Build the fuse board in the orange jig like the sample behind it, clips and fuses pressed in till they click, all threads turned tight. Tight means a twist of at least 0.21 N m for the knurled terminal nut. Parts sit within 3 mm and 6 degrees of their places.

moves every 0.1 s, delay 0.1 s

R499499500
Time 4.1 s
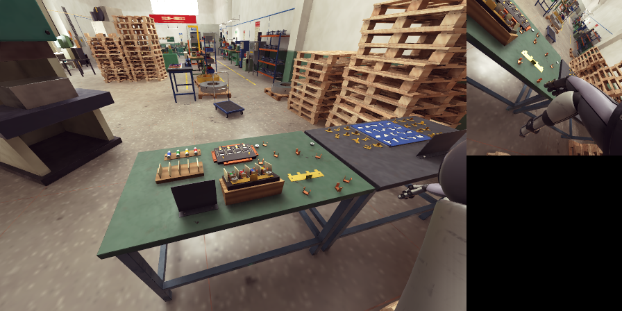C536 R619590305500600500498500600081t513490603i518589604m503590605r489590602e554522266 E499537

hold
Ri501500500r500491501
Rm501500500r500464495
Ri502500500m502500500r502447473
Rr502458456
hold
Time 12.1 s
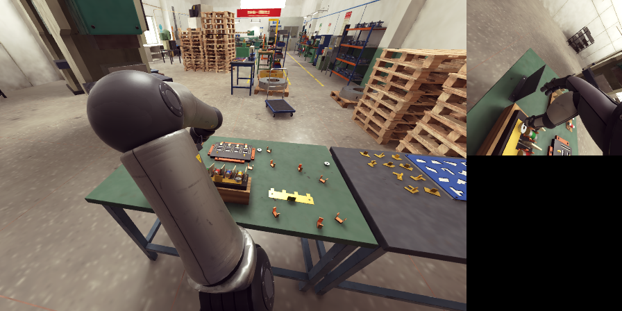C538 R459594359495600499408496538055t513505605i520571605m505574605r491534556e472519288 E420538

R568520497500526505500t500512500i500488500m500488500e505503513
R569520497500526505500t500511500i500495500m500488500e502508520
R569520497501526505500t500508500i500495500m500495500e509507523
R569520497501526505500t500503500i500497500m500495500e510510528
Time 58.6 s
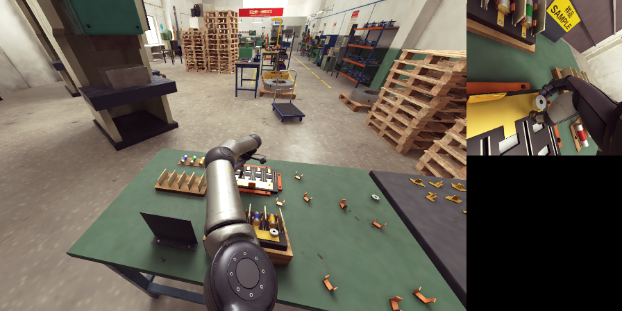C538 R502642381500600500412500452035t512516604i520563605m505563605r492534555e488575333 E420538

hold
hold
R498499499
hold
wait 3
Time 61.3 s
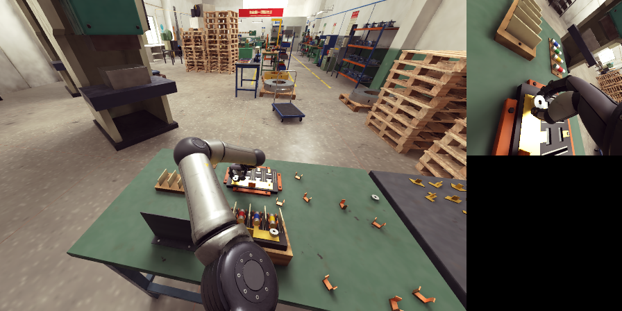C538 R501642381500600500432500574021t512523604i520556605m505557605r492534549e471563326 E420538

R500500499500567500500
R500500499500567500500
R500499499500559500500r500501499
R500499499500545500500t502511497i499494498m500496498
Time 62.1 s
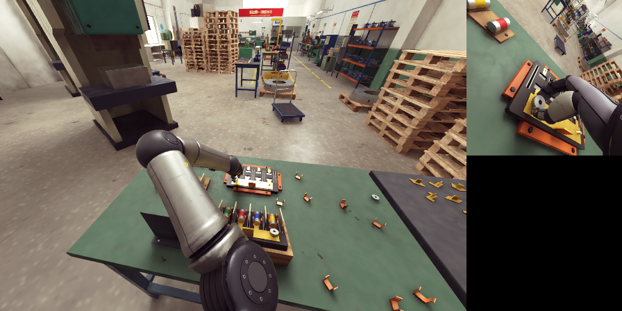C538 R501642381500600500541500591021t512523604i521556605m505557605r492536546e459551313 E420538

R501499501501526500500e565462515
R501499501501536500500e569472518
R500499500500547500500
R500500499499557500500t503512497
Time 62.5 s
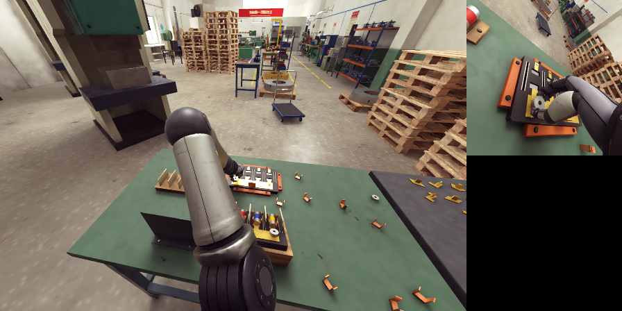C538 R501642382500600502568499573022t512522604i520555605m505556605r492536546e475540317 E420538

R499500498498563500500t503514496m500496498
R499500498499566500500t503515496i499494498m500495498
R499500498499567501500
R500500498500567501500
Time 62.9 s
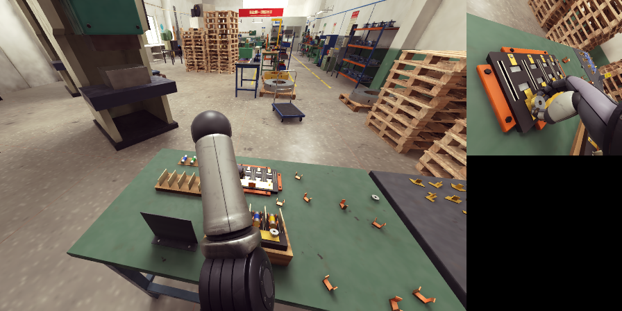C538 R501642381500600501599500511021t512522604i521556605m505556605r492536546e486544323 E420538

R500500499500567501500e523546523
R500499499499567500500e529552522
R500499499499564500500e533553518
R501499498499546500500
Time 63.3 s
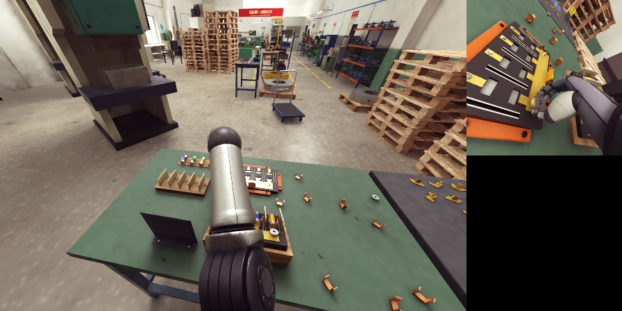C538 R501642381500600501579500439021t512523604i521556605m505557605r492536546e492558331 E420538

hold
hold
R500499498500502500500t503512497
Rt503509498i498495499m500496499
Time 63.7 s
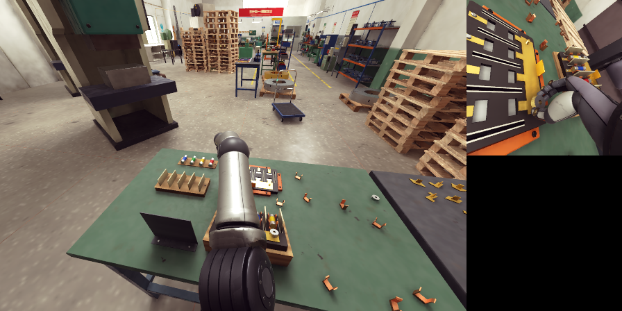C538 R501642381500600500557500418021t513523604i521556605m505557605r492536546e498567333 E420538

Rt503510497i498494498m500495498
hold
Rt501506499i500497499m500498499
Rt499500500i501500500m500500501
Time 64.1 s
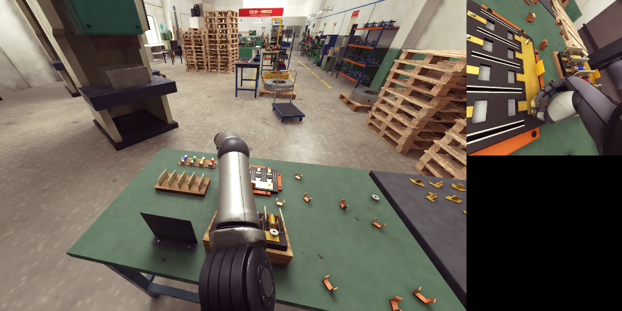C538 R501642381500600500557500418022t513522604i520556605m505557605r492536546e498567333 E420538

R500498498t500499500i500502500m500502500
Rt500498500i500503500m500503500
R500498499500488500500t500497500i500504500m500504500
R500499499501466500500t500495500i500505500m500505500r500499502
R499500498501446500500r500498505
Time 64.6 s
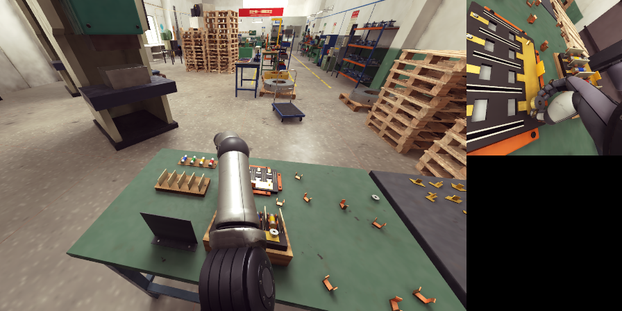C538 R501642381500600500562500421029t513519604i521560605m505560605r492536546e498567333 E420538

R499499497501434500500r500498505
R500499497500430500500t500499500i499501500r500499505e481452480
R500499498500429500500r500500504e477454476
R501499498500429499500r500500503e473460475
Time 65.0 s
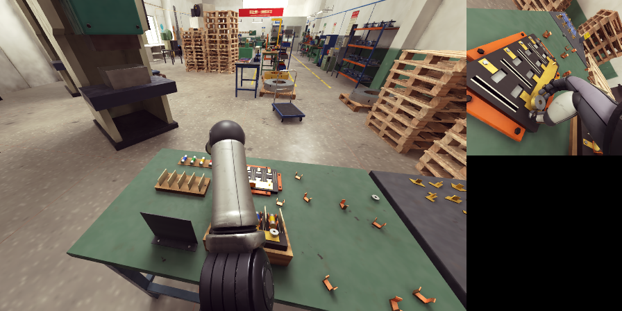C538 R501642381499600501599501483035t513516604i520563605m505563605r492534553e494552329 E420538

R500499498500429499500r500500502
R500499497500437499500
R499499497499451500500
R499500497499464501500
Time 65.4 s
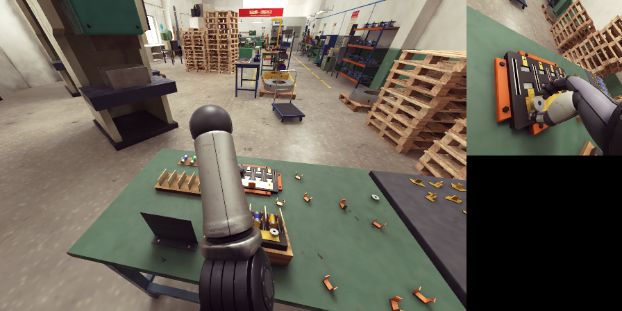C538 R502642381501600501582499557035t513515604i520563605m505563605r492534555e486540321 E420538

R499499499500472501500
R499499500501474500500e475503493
R500499498500476500500
R500500497499477500500
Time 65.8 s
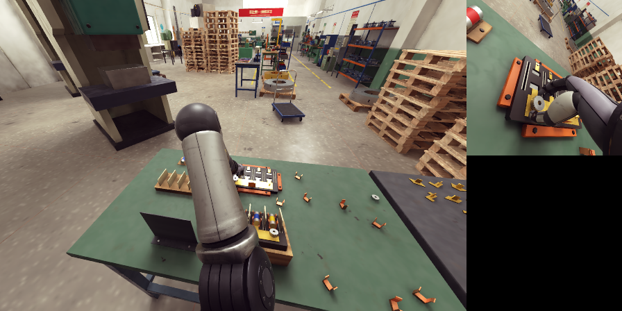C538 R501642381500600501558499582035t513515604i520563605m505563605r492534555e480538317 E420538

R500500497499477500500e549490505
R500500499500477500500
R500500500500477500500e544496503
R498499500501478500500e532498502
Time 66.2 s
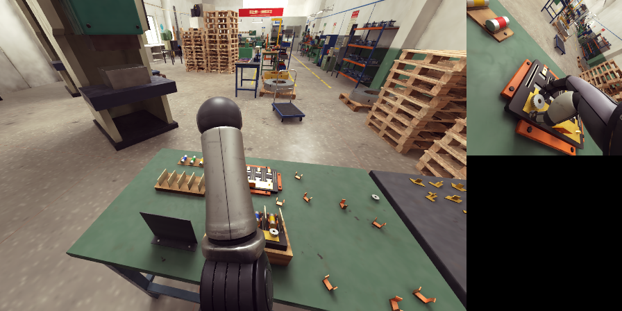C538 R501642381500600500535500594035t513515604i520563605m505563605r492534555e491535318 E420538

R499499499501478500500
R499499499501478500500
R500500499500478500500e503502501
R500500499500478500500e499503502
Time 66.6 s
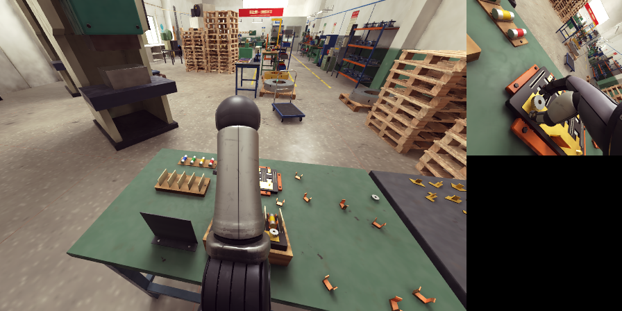C538 R501642381500600501511499599035t513515604i520563605m505563605r492534555e500535318 E420538

R500500499499478499500e498503502
R499499498499478500500e501503503
R499499498499478500500e503504503
R499499498500478500500e504504504
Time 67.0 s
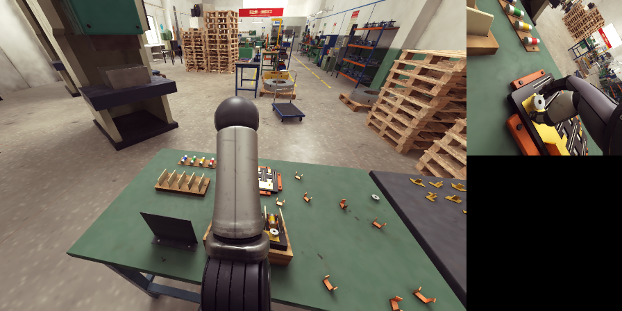C538 R501642381500600500486500599035t513515604i520563605m505563605r492534555e500535319 E420538

R499499500501469500500e501509507
R499500500501457500500e490517512
R500500499500445499500e478528518
R500501497499437499500e471540523
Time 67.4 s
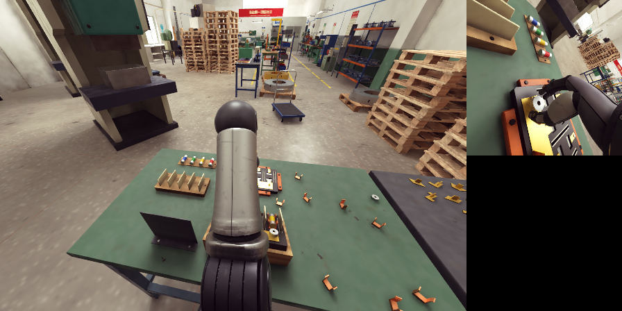C538 R501642382500600502450498587035t513515604i520563605m505563605r492534555e500538321 E420538

R500500496498432499500
R500500497498430500500
R500499497499429500500
R501499498499429500500
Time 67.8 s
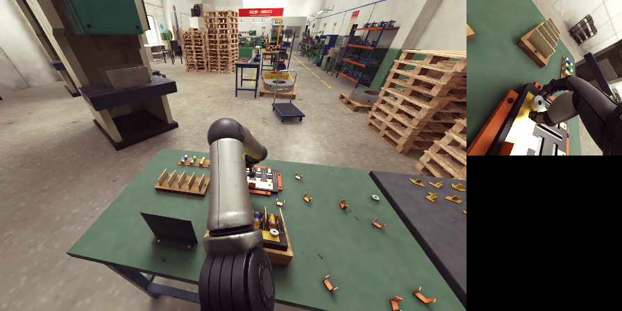C538 R501642381500600500404500527035t513515604i520563605m505563605r492534555e494550328 E420538

R500499498500440500500
R500499499500461500500
hold
hold
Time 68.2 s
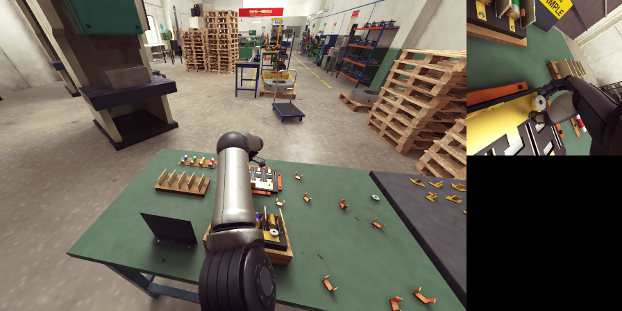C538 R502642381500600500406500465035t513515604i520563605m505563605r492534555e498562332 E420538

hold
hold
Rt500503500i500498500m500497500
Rt500505500i500496500m500495500
Rm500495500
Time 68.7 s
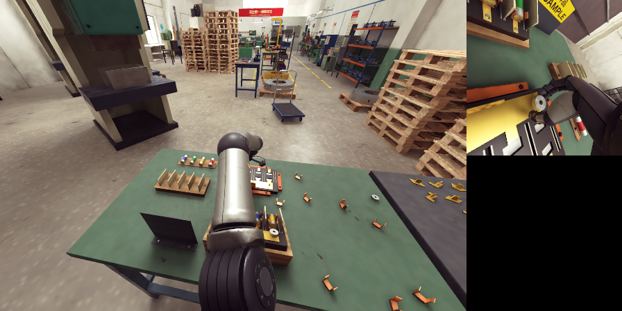C538 R502642381500600500407500463033t513517604i520562605m505562605r492534555e498563332 E420538

Rt500504500i500496500m500495500
Rt500504500i500496500m500495500
Rt500504500m500500499
Rt500499500i500501500m500499499
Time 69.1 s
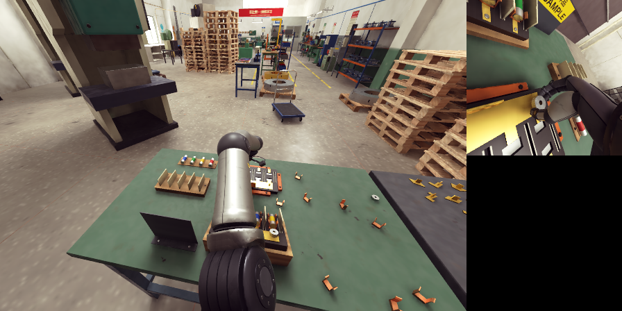C538 R501642381500600500407500464024t513521605i520558605m505558606r492534555e498563332 E420538

Rt500505499i500499500m500496499
Rt501510497i500496499m500493498r500500498
Rt501512497i499494499m500493498
R500499499500502500500i499494499m500492498r500500497
R500499498500519500500t501511497
R500499498500540500500r500500498
R500499498500557500500r500500498e487468489
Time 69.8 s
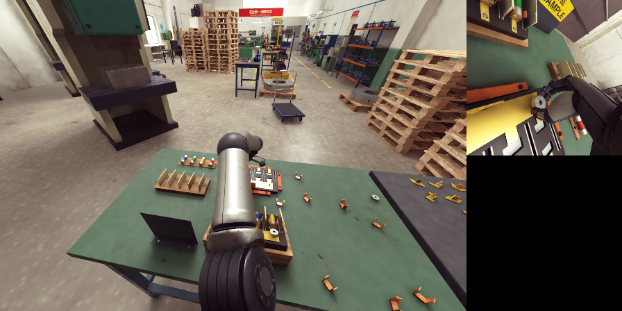C538 R501642381500600500405500468021t513523604i520557605m506557605r492534552e498562332 E420538

R500499498500565500500
R500499498500567500500t501513497m499492497r500500498
R500499498500567500500r500500498
R500499498500567500500r500501498e481470481
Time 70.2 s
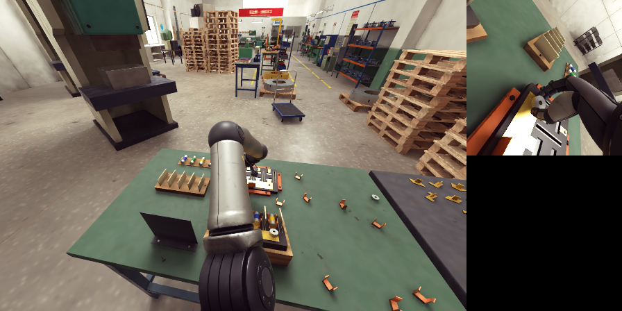C538 R501642381499600500406499535021t513523604i520557605m506556606r492534550e493551328 E420538

R500499498500566500500
R500499498499567500500
R500499498499567500500r500501499
R500499498499567500500
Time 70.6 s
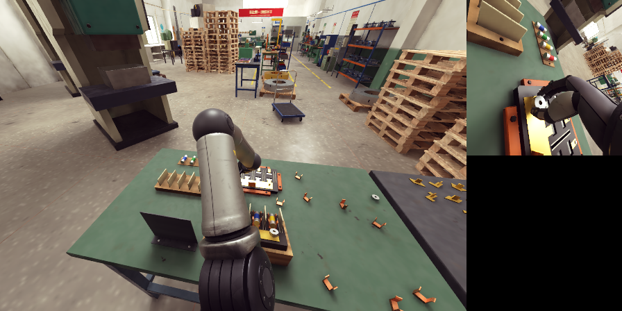C538 R501642381499600501457499590021t513523604i520557605m505556605r492535548e486542322 E420538

R500499498500567499500
R500499498500567500500
R500500498500567500500
R500500498500567500500
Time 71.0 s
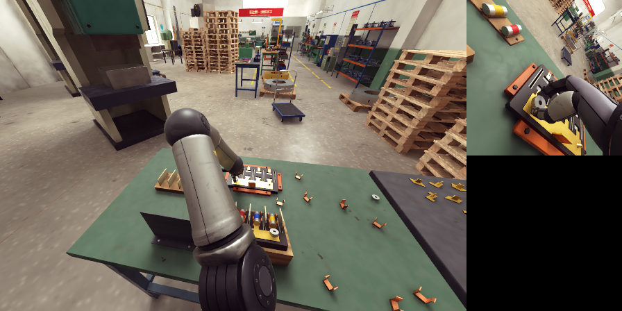C538 R501642381500600500532500595021t513523604i520557605m505556605r492536547e473541316 E420538

R500500498500567500500e482520503
R500499498500567500500
R500499498500567500500
R500499498499567500500
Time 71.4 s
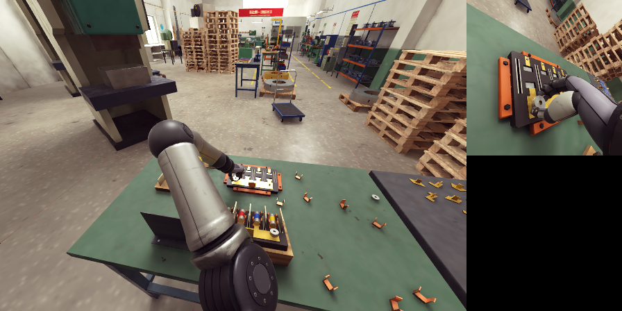C538 R501642381500600501589500546021t513523604i520557605m505556605r492536547e466547316 E420538

R500500498499567500500
R500499498499566501500
R500499498500566500500
R500499498500566500500
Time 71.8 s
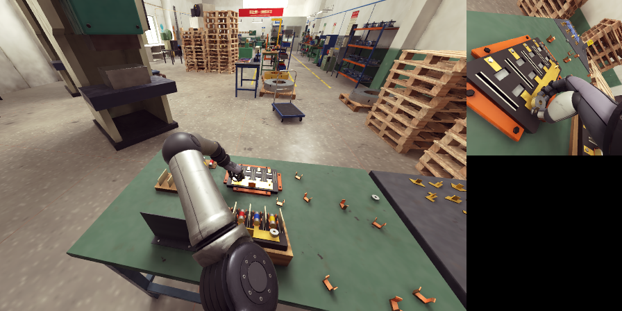C538 R501642381500600501596500472021t513523604i520557605m505556605r492536547e468558323 E420538

R500499498499564500500
R500499498499548501500
hold
hold
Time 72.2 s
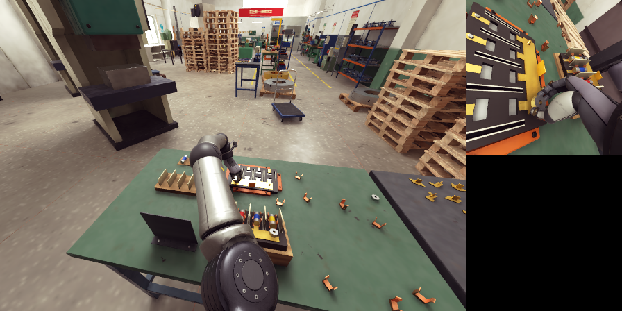C538 R501642381500600500554500416021t513523604i520557605m505556605r492536547e480571331 E420538

R500499498
hold
R500499498500500500500
Rt500507498i500497499m500496498
R500498498t500501500i500499500m500499500
Rt500499500i500502500m500501500
Rt500498500i500503500m500503500
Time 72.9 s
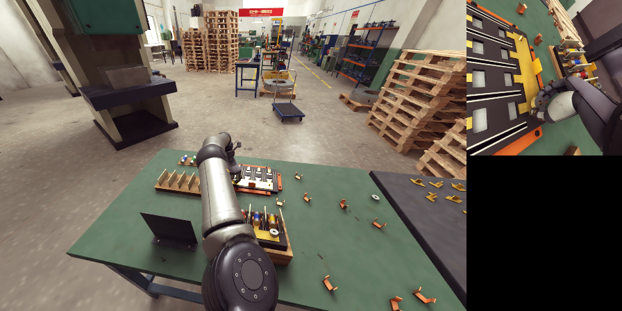C538 R501642381500600500546500411023t513521605i520557605m505557605r492536547e483572332 E420538

R499498498500490500500t500497500i500504500m500504500
R499499498500469500500t500495500i500505500m500505500r500499502e478482491
R499500498500449500500m500504500r500499504
R499500498501436499500r500499505
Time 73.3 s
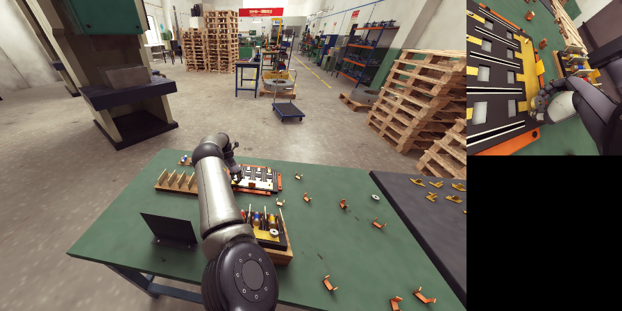C538 R501642381499600500561500421032t513517605i520562605m505561605r492535548e480570331 E420538

R500499498501432499500r500499505e463460473
R500498498500431499500r500499504
R501498498500431499500
R500498498500431500500
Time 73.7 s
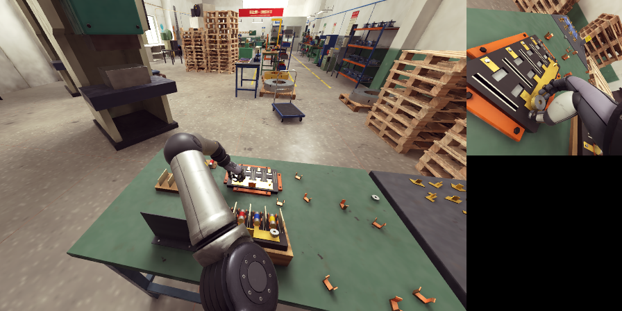C538 R501643381500600500599500486035t513516605i520563605m505563605r492533554e468557323 E420538

R500498498500431500500
R500498498500431500500
R500499499501431500500
R500500499501431500500
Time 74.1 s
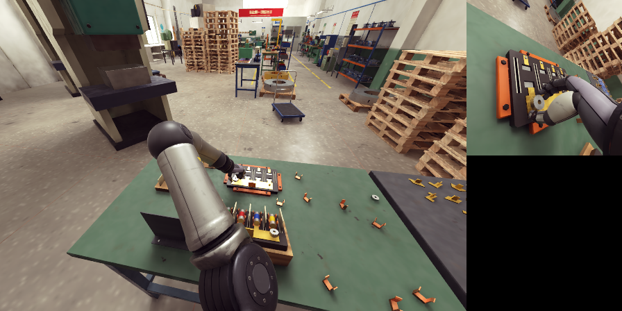C538 R502642381500600499579500561035t513516605i520563605m505563605r492533555e465547316 E420538

R500500499501431500500e537484509
R499499499500431500500e547488513
R499500499500431501500
R499500499500430501500e541505518
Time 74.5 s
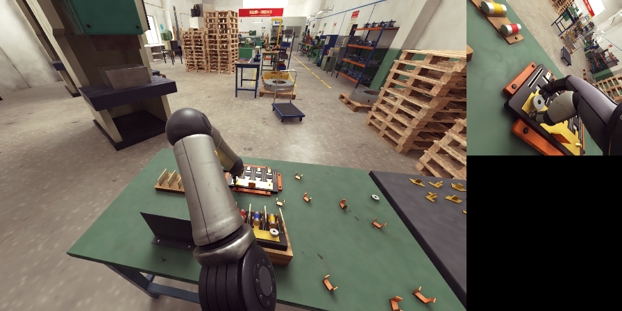C538 R502642381501600500513500599035t513516605i520563605m505563605r492533555e475540317 E420538

R500500498500430501500
R500500497500430500500
R499500497499431500500
R500500497499431500500
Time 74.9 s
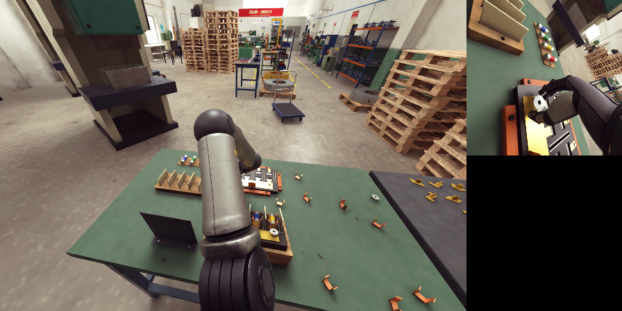C538 R501642381500600501437499578035t513516605i520563605m505563605r492533555e488543323 E420538

R500500498499431500500
R500500498500431500500
R500499498500442500500
R500499498500462500500
